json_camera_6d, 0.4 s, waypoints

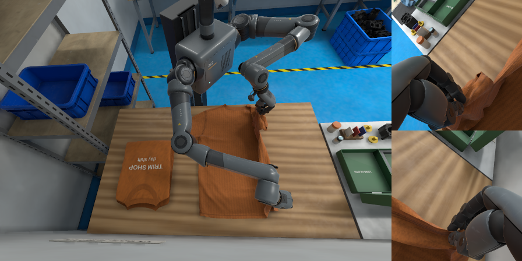R 348 301 782, -1 47 88, 99 10 -5, 0, tips 18 44 121, 24 58 125, 6 55 124, -13 50 121. L 318 -98 882, -13 43 90, -96 -29 0, 0, tips 16 -45 120, 24 -56 124, 6 -54 124, -13 -50 121. Base. Camera 957, -8 -48 -87
{"right": {"position": [0.348, 0.301, 0.782], "rotation": [0.108, -0.877, 0.469, 0.994, 0.098, -0.045], "gripper": 0.000, "thumb": [0.018, 0.044, 0.121], "index": [0.024, 0.058, 0.125], "middle": [0.006, 0.055, 0.124], "ring": [-0.013, 0.050, 0.121]}, "left": {"position": [0.318, -0.098, 0.882], "rotation": [-0.255, 0.859, -0.444, -0.958, -0.286, -0.002], "gripper": 0.000, "thumb": [0.016, -0.045, 0.120], "index": [0.024, -0.056, 0.124], "middle": [0.006, -0.054, 0.124], "ring": [-0.013, -0.050, 0.121]}, "base": [0.000, 0.000, 0.000]}

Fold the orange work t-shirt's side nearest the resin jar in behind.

{"right": {"position": [0.333, 0.304, 0.788], "rotation": [0.093, -0.880, 0.466, 0.996, 0.088, -0.032], "gripper": 0.000, "thumb": [0.023, 0.076, 0.102], "index": [0.023, 0.032, 0.113], "middle": [0.006, 0.044, 0.118], "ring": [-0.013, 0.051, 0.121]}, "left": {"position": [0.286, -0.094, 0.896], "rotation": [-0.227, 0.865, -0.448, -0.965, -0.263, -0.019], "gripper": 0.000, "thumb": [0.022, -0.075, 0.102], "index": [0.022, -0.032, 0.112], "middle": [0.006, -0.044, 0.118], "ring": [-0.013, -0.051, 0.121]}, "base": [0.000, 0.000, 0.000]}
